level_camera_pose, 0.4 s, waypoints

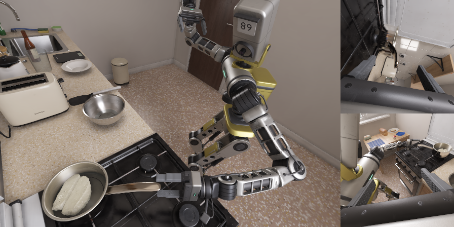R 136 221 862, 17 48 -86, -97 -8 -24, 110. L 19 520 231, -100 7 1, -7 -100 1, 99. Camera 1521, 6 67 74, 100 -10 0
R534555466517548414403492476110 L505630308400507501493400501099

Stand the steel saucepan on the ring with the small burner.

R534555465 L519619308400507501493400501110
